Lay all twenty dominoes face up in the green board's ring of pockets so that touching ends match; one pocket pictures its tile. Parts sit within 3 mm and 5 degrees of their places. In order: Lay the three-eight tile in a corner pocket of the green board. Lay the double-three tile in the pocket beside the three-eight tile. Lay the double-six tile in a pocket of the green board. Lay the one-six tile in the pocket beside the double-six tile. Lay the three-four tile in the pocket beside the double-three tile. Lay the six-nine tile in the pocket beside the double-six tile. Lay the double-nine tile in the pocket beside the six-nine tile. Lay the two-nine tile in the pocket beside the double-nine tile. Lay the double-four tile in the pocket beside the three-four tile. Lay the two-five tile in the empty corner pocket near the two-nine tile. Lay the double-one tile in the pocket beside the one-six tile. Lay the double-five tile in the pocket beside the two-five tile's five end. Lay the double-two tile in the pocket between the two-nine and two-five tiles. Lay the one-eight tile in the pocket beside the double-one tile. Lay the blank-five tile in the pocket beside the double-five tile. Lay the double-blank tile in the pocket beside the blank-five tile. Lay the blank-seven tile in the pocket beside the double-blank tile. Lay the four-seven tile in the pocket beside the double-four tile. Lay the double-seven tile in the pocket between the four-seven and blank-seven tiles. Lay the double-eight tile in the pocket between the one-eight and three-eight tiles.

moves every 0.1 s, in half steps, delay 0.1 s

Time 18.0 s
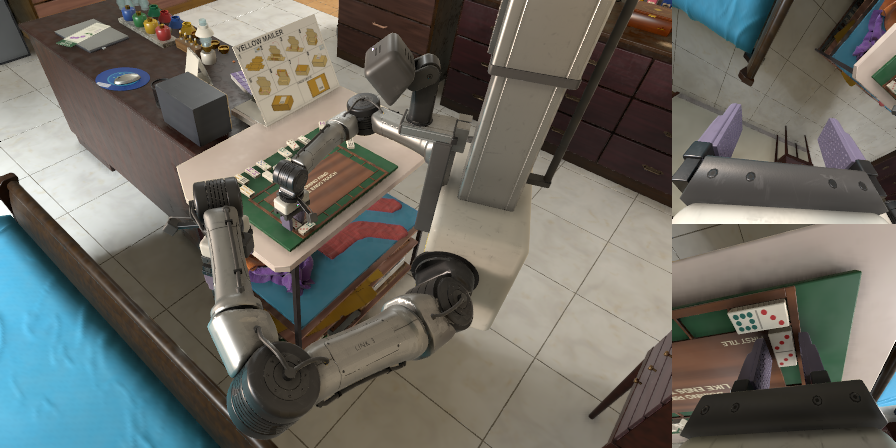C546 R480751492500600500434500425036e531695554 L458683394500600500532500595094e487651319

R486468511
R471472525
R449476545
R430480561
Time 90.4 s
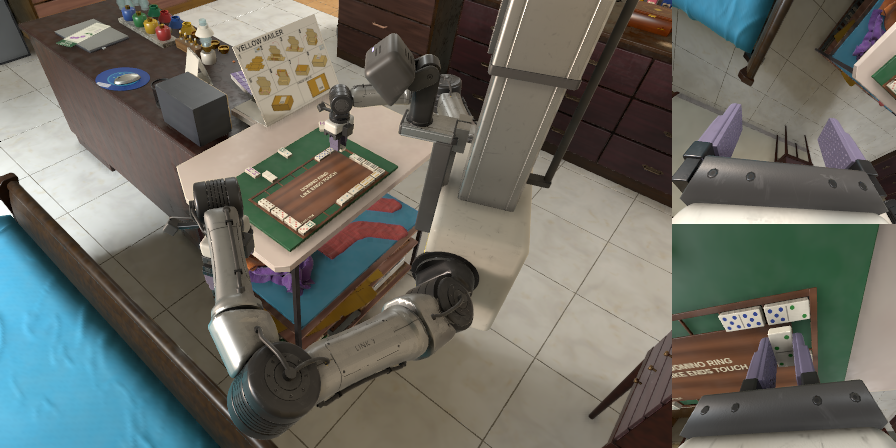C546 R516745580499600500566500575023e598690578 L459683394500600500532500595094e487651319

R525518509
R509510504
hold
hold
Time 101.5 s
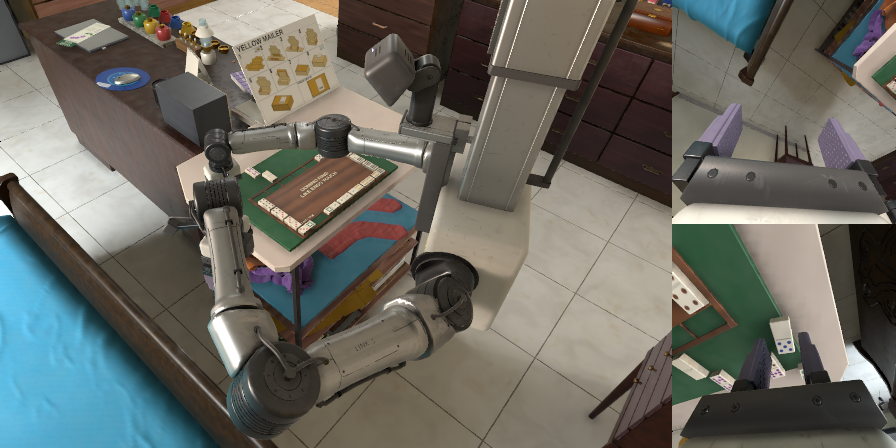C546 R427747516500600500416500445036e508694523 L458683394500600500532500595094e487651319

R500526500
R500516502500500500482
R500508502
hold
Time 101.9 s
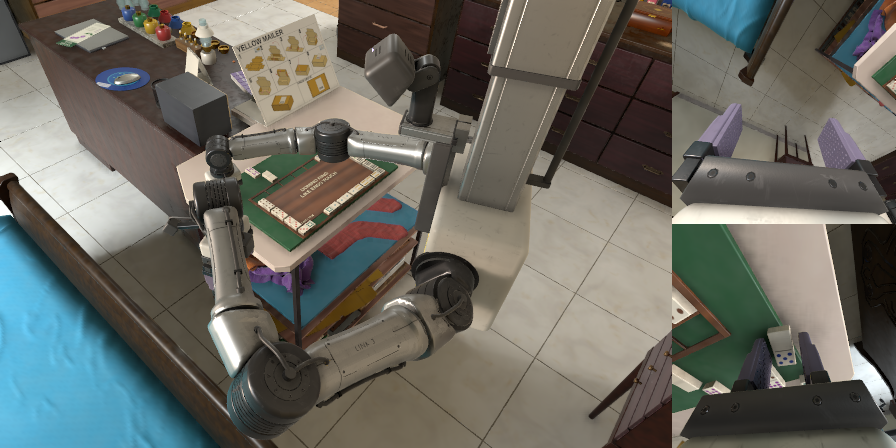C546 R427752516500600500416500445036e508697522 L458683394500600500531500595094e487651319

hold
hold
hold
hold
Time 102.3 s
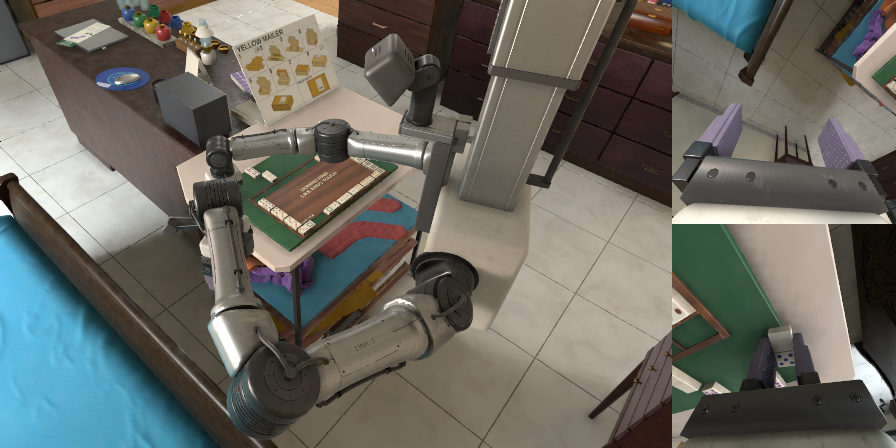C546 R427752516500600500416500445023e508697522 L458683394500600500532500595094e487651319

hold
R500492500
R500476500
R507468505500504500500
R520468516500512500500
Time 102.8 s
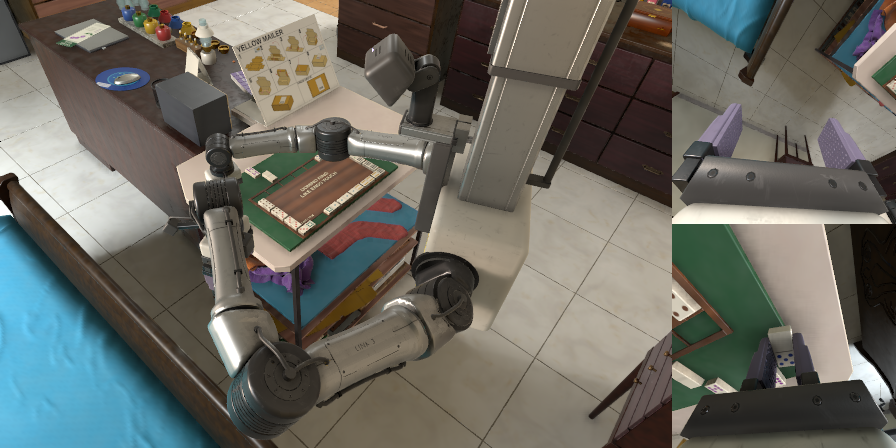C546 R428748516500600500416500446023e509695524 L458683394500600500531500595094e487651319

R541476534500524500500
R565482551500538500500e559490597
R584488565500550500500e576492610
R597490574498556498500e586496608
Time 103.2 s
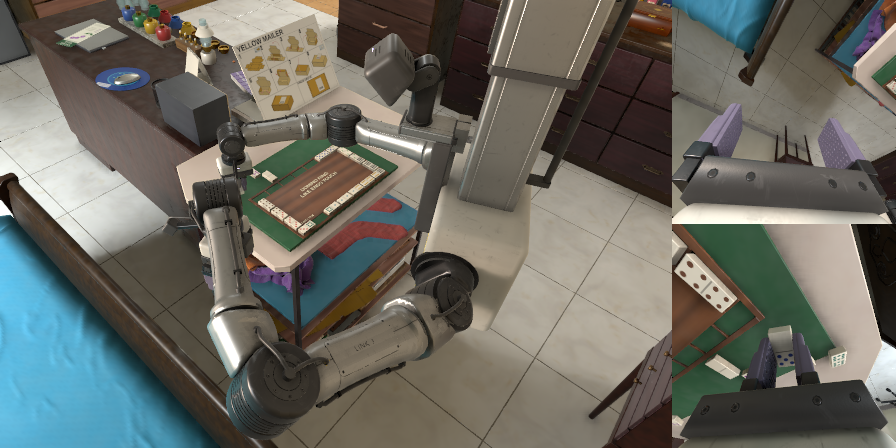C546 R440744526499600501405500469023e520693543 L458683394500600500532500595094e487651319

R602494579498560498500e594502600
R604496579500562498500e598500588
R604498579500562498500e600500578
R602502579500562498500e604500569
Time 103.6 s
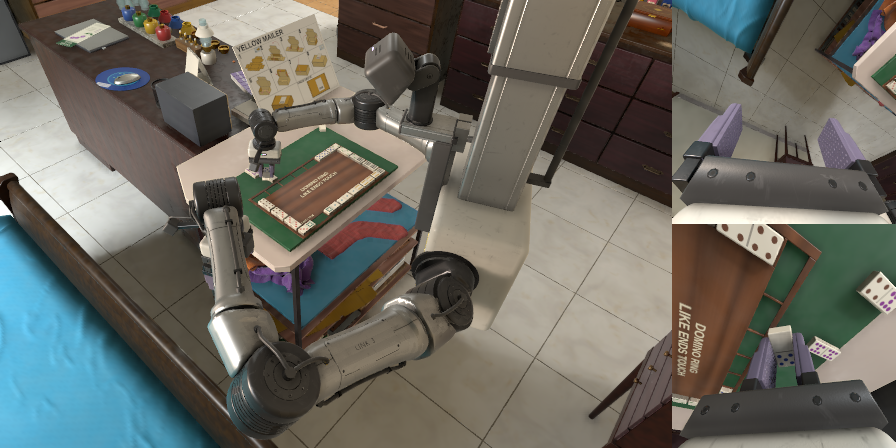C546 R462743542500600500401500513023e541693562 L458683394500600500532500595094e487651318

R602506579500560500500e604496560
R602512577500560500500
R592514569500554498500
R574516557500544498500
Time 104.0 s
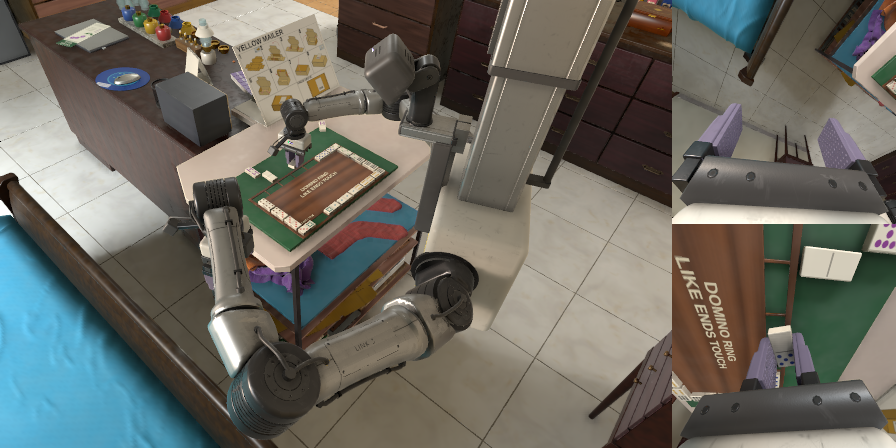C546 R480744556500600500413500549023e558693571 L458683394500600500532500595094e487652319

R550514540500530500500
R528514522500518500500
R513510511500508500500
hold
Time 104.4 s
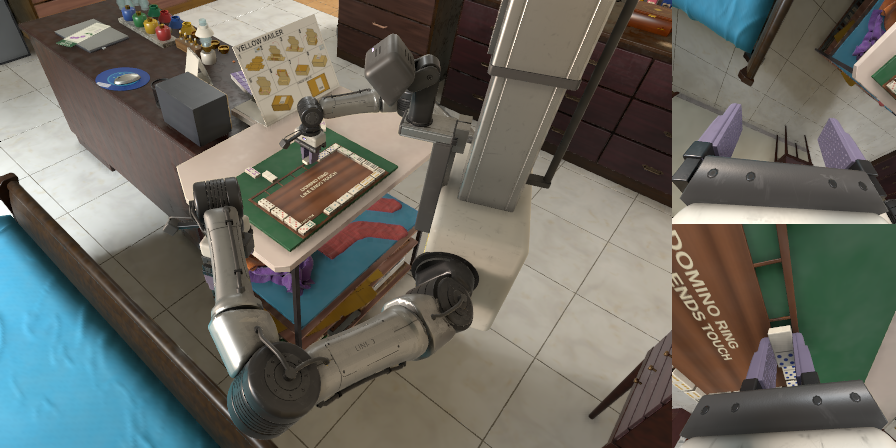C546 R490747564500600500425500566023e571694575 L458683394500600500531500595094e487651319

hold
R500500500500500500500
hold
R500506500
R500516500
R500522500
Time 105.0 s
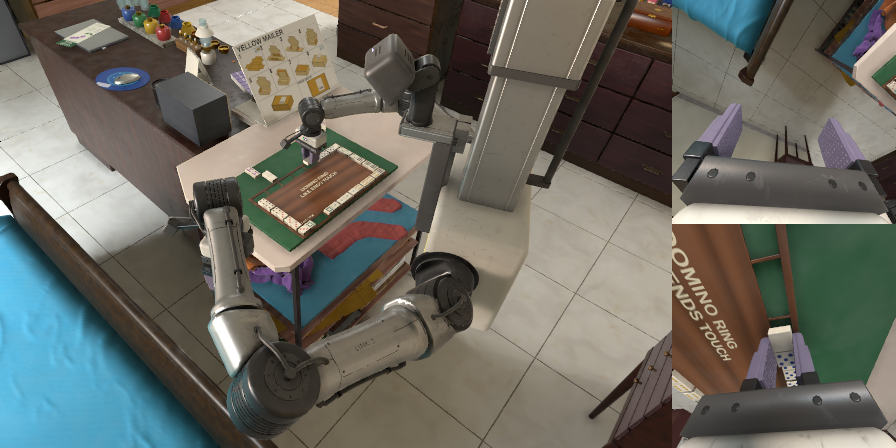C546 R490748564500600500425500566023e571694575 L458683394500600500532500595094e487651319

R500522500
R500514500
R500506500
hold
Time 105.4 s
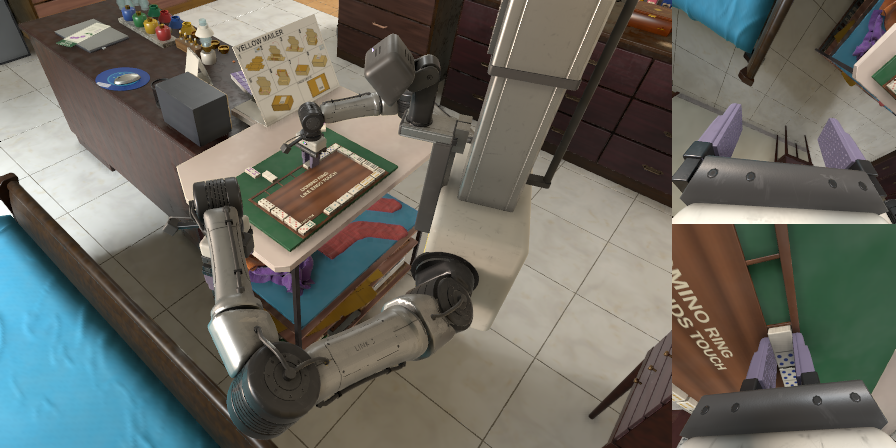C546 R490752564500600500425500566023e571695575 L458683394500600500532500595094e487651319

hold
R500502500500500500513
hold
hold
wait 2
